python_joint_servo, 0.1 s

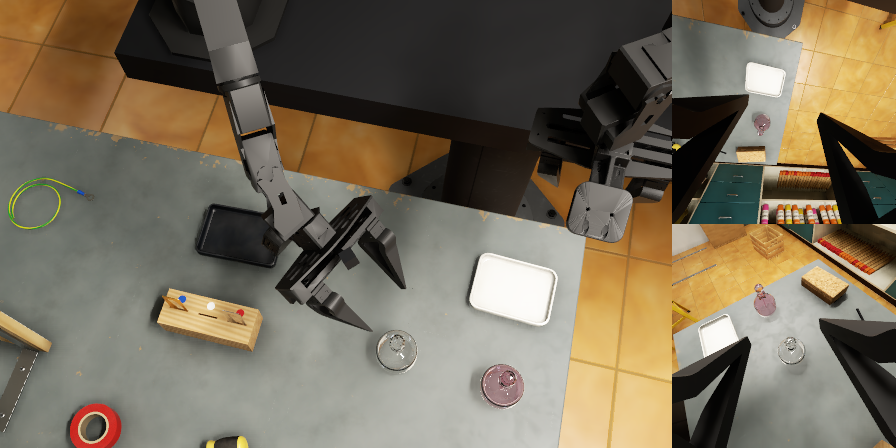R joints 31 24 104 84 25 68, 489 -114 158, 37 71 -60, 92 -39 10, 66. L joints 54 28 60 -2 96 49, 347 84 268, -1 6 -100, 9 99 6, 66. Camera 741 -55 966, -38 -15 -91, -25 97 -6
right.servo_j([0.537, 0.427, 1.822, 1.473, 0.439, 1.190])
right.gripper.move(0.066)
left.servo_j([0.944, 0.484, 1.044, -0.030, 1.670, 0.856])
left.gripper.move(0.066)

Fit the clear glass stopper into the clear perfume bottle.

right.servo_j([0.537, 0.417, 1.822, 1.435, 0.439, 1.221])
